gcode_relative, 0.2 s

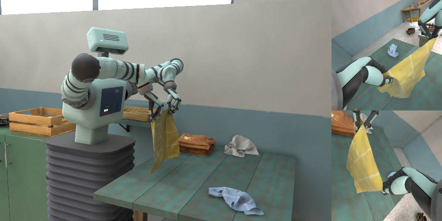R 373 -106 1076, -16 -7 -98, 90 40 -17, 0, tips 10 37 105, 18 39 104, 4 36 104. L 375 83 1079, -17 -32 -93, -97 21 11, 0, tips 12 -37 104, 18 -41 105, 3 -37 104. Base. Camera 919 -1264 1324, -38 91 -16, 92 39 3

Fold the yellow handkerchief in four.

T1 G91 G1 X-0.1 Y-0.3 Z-0.2
T2 G91 G1 X0.0 Y0.0 Z0.0 A0.0 B0.0 C0.0 S0.6
